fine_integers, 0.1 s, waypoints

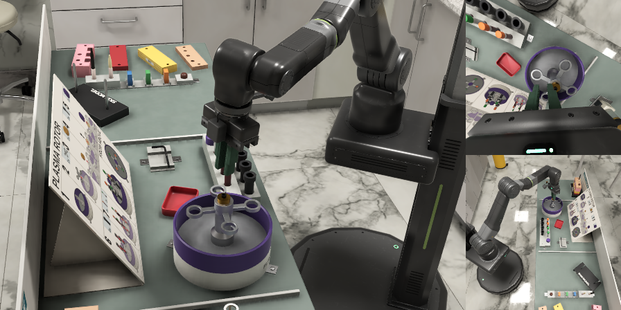R 289 645 209, 8 1 -100, -87 48 -6, 15. Base. Camera -34 1623 932, 25 -79 -56, -95 -32 4
28884,64466,20872,-15657,26421,-520,1547,0,0,0

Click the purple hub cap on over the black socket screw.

30694,58856,19621,-20012,21687,-1405,1847,-16,2,2
